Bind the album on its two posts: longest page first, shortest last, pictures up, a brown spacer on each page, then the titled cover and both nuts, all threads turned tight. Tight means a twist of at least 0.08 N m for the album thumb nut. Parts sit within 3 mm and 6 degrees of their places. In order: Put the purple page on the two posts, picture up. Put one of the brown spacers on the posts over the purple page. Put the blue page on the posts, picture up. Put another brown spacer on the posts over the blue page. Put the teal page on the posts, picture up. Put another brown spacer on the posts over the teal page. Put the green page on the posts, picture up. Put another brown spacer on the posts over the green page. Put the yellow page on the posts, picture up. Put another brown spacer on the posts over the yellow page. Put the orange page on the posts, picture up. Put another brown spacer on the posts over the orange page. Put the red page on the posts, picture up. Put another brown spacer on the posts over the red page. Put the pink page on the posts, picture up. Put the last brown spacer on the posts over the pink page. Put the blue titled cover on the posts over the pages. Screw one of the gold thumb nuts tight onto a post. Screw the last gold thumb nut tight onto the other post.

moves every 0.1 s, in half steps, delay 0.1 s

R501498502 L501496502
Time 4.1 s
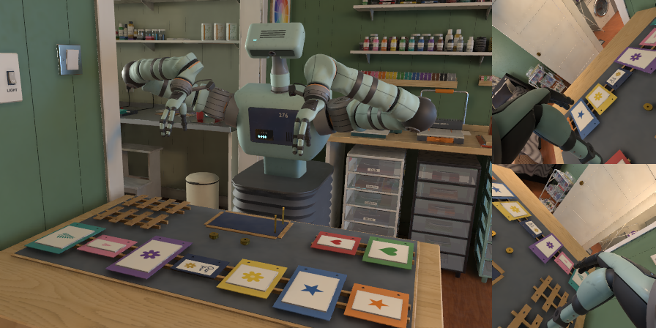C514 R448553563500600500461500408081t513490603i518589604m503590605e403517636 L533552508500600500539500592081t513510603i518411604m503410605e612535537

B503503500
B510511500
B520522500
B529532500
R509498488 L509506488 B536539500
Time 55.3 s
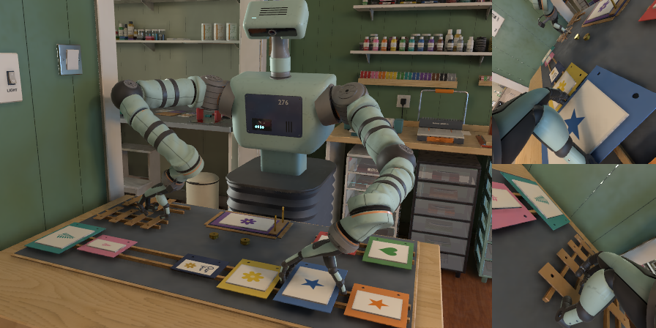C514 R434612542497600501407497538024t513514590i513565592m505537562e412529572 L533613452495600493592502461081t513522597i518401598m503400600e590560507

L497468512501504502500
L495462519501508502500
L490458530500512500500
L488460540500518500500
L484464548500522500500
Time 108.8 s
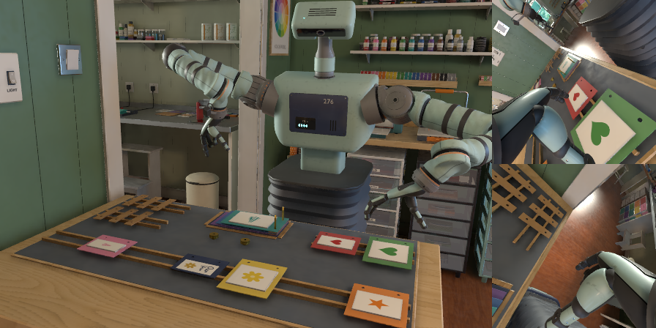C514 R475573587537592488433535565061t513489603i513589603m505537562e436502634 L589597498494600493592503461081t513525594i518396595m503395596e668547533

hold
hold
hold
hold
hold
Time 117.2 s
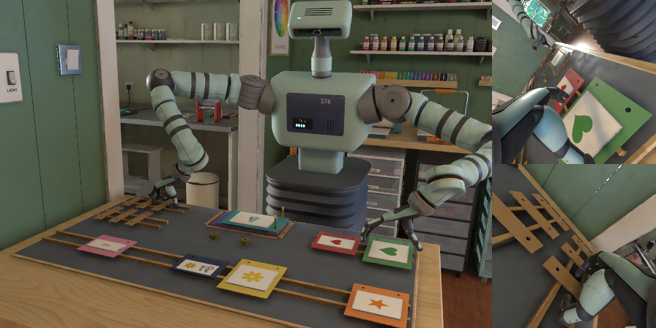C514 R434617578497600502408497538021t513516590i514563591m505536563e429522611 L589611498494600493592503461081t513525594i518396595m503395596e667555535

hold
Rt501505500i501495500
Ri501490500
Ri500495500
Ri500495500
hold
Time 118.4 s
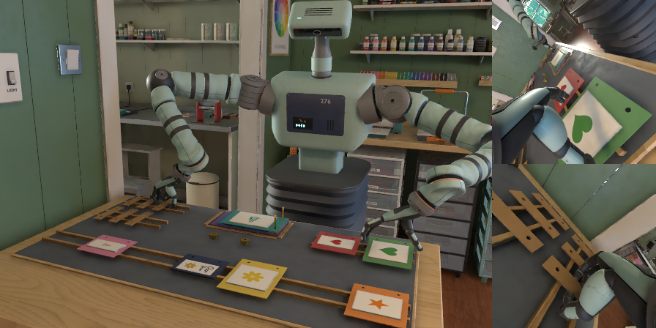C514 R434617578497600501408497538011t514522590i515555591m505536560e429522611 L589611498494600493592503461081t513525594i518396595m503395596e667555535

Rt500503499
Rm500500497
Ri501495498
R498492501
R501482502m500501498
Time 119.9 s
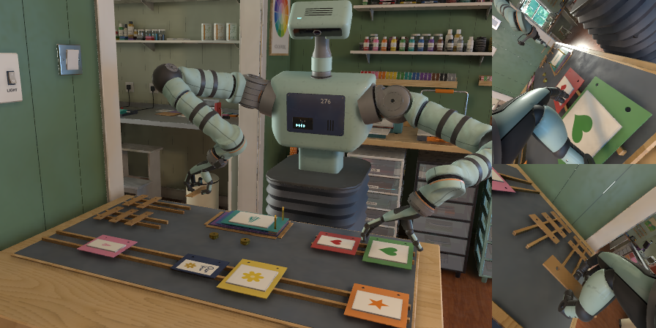C514 R468602562496600502408496538011t515523590i515554592m505538554e441518585 L589611498494600493592503461081t513525594i518396595m503395596e667555535

R597498459
R597498459
R597498459
R596498457
R594498458
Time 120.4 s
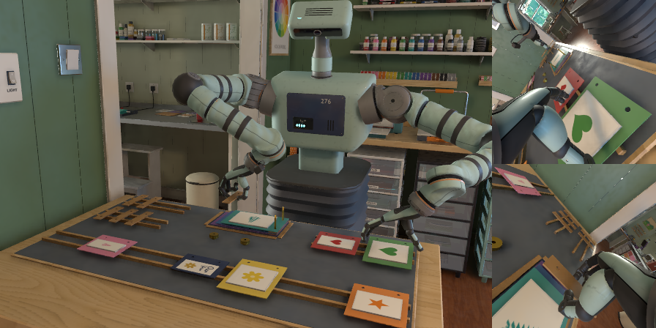C514 R496602550496600502408496538011t515523590i515554592m505538554e461524564 L589611498494600493592503461081t513525594i518396595m503395596e667555535

R594498458
R589498462
R577502466e571520471
R556506475
R532508486
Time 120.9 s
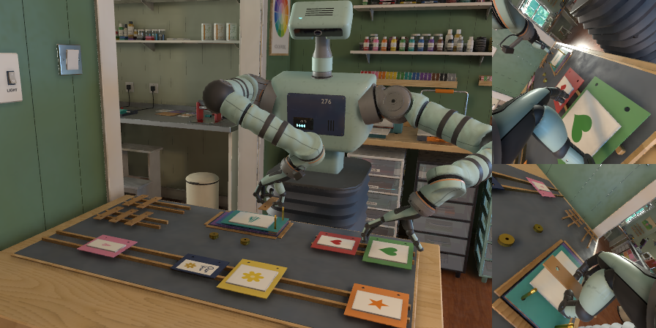C514 R518603540496600502408496538011t515523590i515554592m505538554e482528555 L589611498494600493592503461081t513525594i518396595m503395596e667555535

R514504495
L498496504
hold
hold
hold
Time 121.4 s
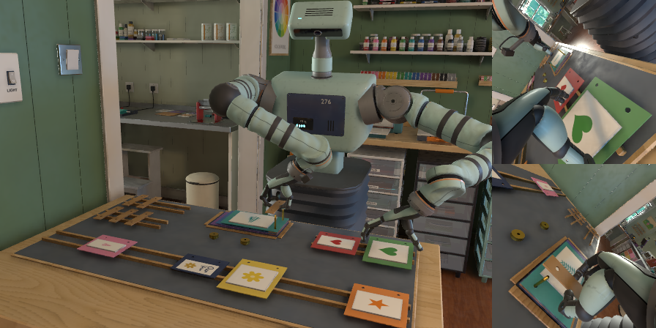C514 R520604539497600502407497538011t515523590i515554592m505538554e484529554 L589611498494600493592503461081t513525594i518396595m503395596e667555535

hold
hold
R497498502
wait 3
R510500497501500502500
R520502493502500503500
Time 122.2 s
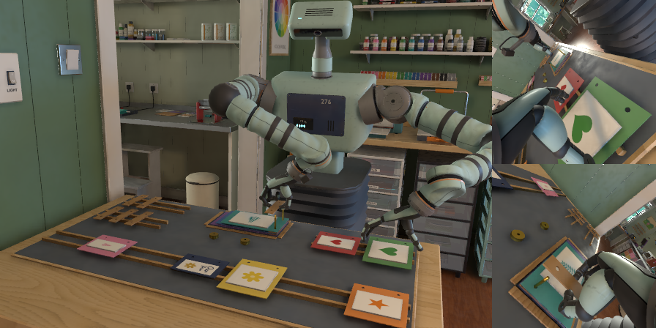C514 R521604539497600502408496538011t515523590i515554592m505538554e485529554 L589611498494600493592503461081t513525594i518396595m503395596e667555535

R515502496
R504502502
R500504503
R497504502
R498502501
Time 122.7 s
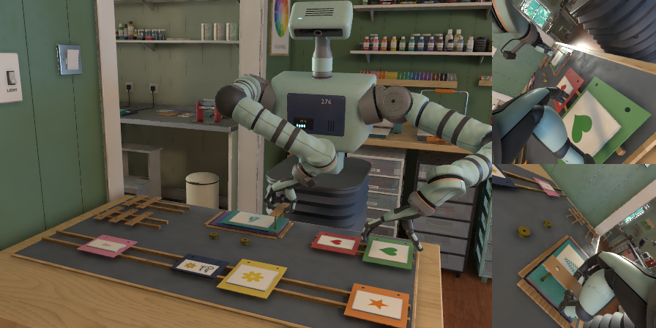C514 R523605538495600503408495538011t515523590i515554592m505538554e488530553 L589611498494600493592503461081t513525594i518396595m503395596e667555535

R500500503
R500500503
hold
R498500501
hold
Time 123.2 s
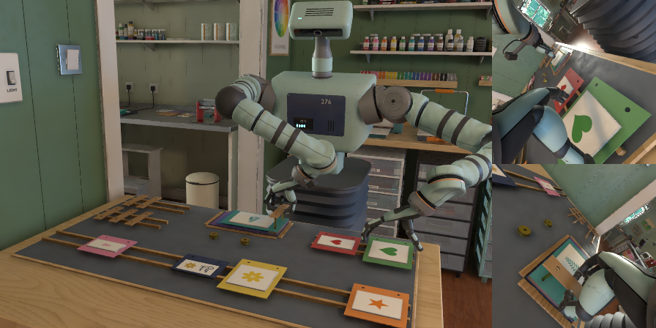C514 R523606538495600503408495538011t515523590i515554592m505538554e488531553 L589611498494600493592503461081t513525594i518396595m503395596e667555535

R500498503
R501498504
R500502503
R498506501
R498506501
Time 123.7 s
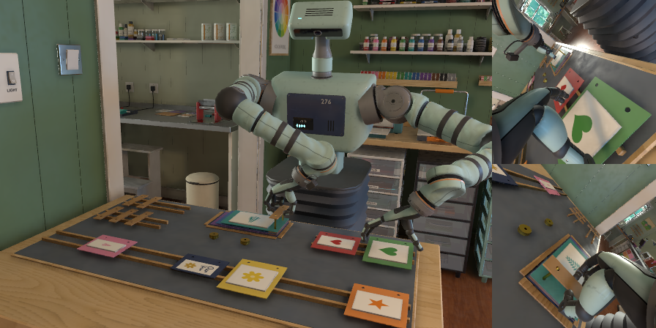C514 R523607538495600503408495538011t515523590i515554592m505538554e488531553 L589611498494600493592503461081t513525594i518396595m503395596e667555535

R498504504
R500502503
hold
R500498503
hold
R498498504
hold
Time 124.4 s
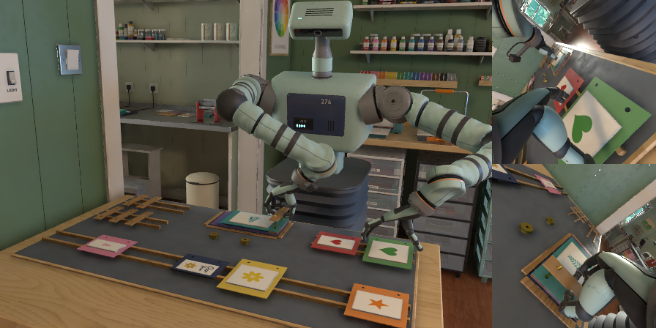C514 R523609538496600503408495538011t515523590i515554592m505538554e488532553 L589611498494600493592503461081t513525594i518396595m503395596e667555535

R500500503
hold
hold
hold
R498506501 L498500501
R498516501 L497506502
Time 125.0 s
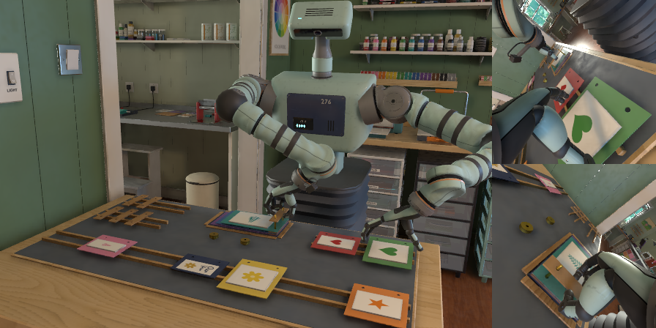C514 R523610538496600503408495538011t515523590i515554592m505538554e488533553 L589611498494600493592503461081t513525594i518396595m503395596e666555535

R500520503 L497514502
R500518503 L498520501
R498510504 L498518501
R498502504 L498510504
L500502503
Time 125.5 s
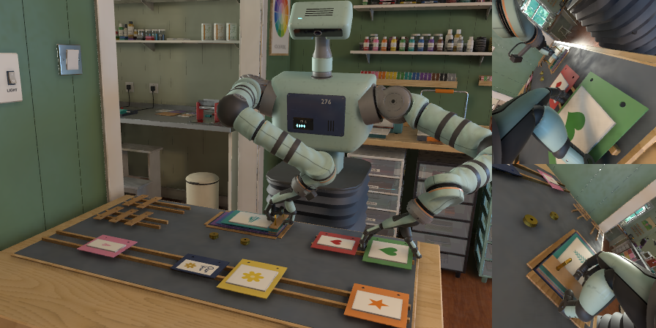C514 R523614538495600503408495538011t515523590i515554592m505538554e489536553 L588616498494600493592503461081t513525594i518396595m503395596e665559536

L500498503
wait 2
Rt500501500i501497499 Lt500495503i500506504m500505504
Rt499500500i500499500
Rt500499500i500501500 Lt500496503i500506504m500506504
Rt500498500i500502500 Lt500501500i500501501
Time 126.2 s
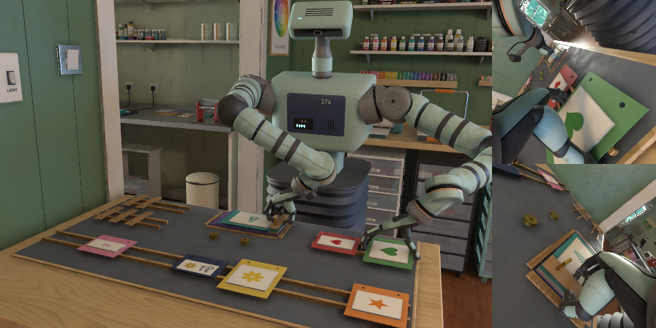C514 R523614538496600503408495538011t515522591i515555592m505538554e489536553 L588617498494600493592503461081t513523596i518399597m503399599e665559536

Rt500497499i500502499 Lt500499500i500503501m500501500
Rt500497500i500503500 Lm500500499
Rt499492500i499509499m500499503 Lt500496502i500504502m500501500
Rt499494500m500500505 Lm500502501
Rm500499506
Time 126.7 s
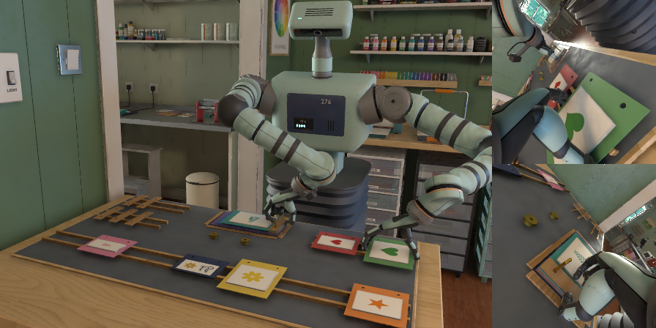C514 R523614538496600503408495538019t514517591i514560592m505537555e489536553 L588617498494600493592503461081t513522596i518400598m503400599e665559536

Ri499502500m500500505
R498496501
Rm500500502
hold
L498496501
R500496503 L498494501
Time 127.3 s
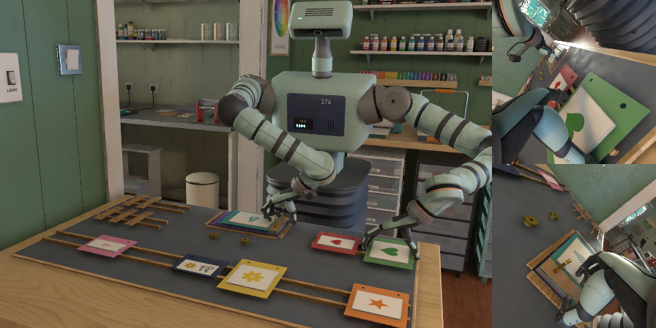C514 R523614538496600503408495538025t514513590i513566592m505536562e489536553 L588616498494600493592503461081t513522597i518400598m503401600e665559536

R500494503 L500494503
R500492503 L500492503
R500488503 L500488503
R500484503 L500486503
R498480501 L500484503
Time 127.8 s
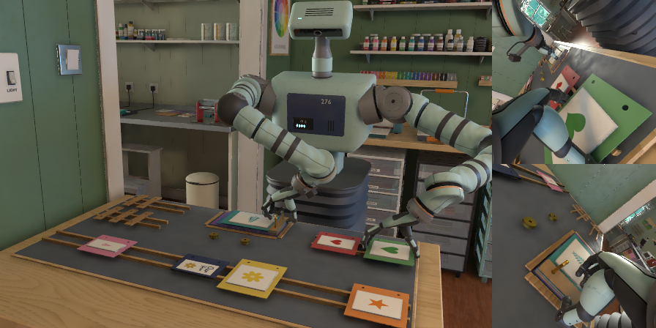C514 R523612538496600503408495538025t514513590i513566592m505536562e489534553 L588615498494600493592503461081t513522597i518401599m503401600e666557535

R495468504 L498484501
R492454506 L498486501
R479450511e474468505 L498484504
R460450520e456468511 L496478505
R439460529e439468519 L492470506500504500500
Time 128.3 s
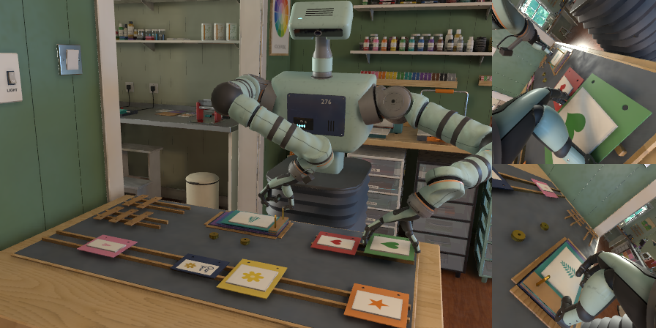C514 R518601540496600502407495538025t514513590i513566592m505536562e482526555 L588611498494600493592503461081t513522597i518401599m503401600e666555535

R421472538e426472529 L484460509500508500500
R412484542e420480536 L475458517500512500500
R407492543 L466460521500516500500
R406498545 L459464526500522500500
R406498545 L453468528500526500500
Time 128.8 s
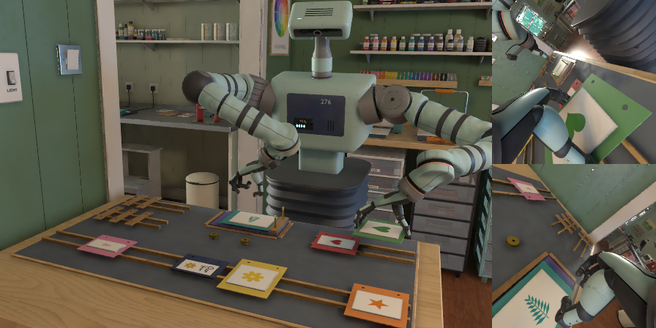C514 R494597551496600502407495538025t514513590i513566592m505536562e460520565 L581601502493600494586503449081t513522597i518401599m503401600e663553530

R407498543 L450478530500528500500
R407498543500502500500 L447486530501528502500
R407498546e436486574 L446490531501528502500
R407498546e440488579 L447494533500528500500
R407498543 L447496533500528500500
